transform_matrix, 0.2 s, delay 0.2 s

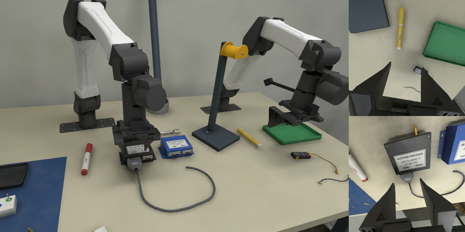R 344 -188 67, 21 -2 -98, 8 100 0, 62. L 398 294 110, -6 -1 -100, 2 100 -1, 75. Camera 870 -305 464, -81 36 -47, 37 92 7
right matrix: -0.976 0.075 0.206 0.344 0.073 0.997 -0.018 -0.188 -0.207 -0.003 -0.978 0.067; gripper: 0.062
left matrix: -0.998 0.020 -0.059 0.398 0.021 1.000 -0.012 0.294 0.058 -0.013 -0.998 0.110; gripper: 0.075

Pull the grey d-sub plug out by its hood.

right matrix: -0.980 0.075 0.186 0.347 0.072 0.997 -0.026 -0.187 -0.187 -0.012 -0.982 0.043
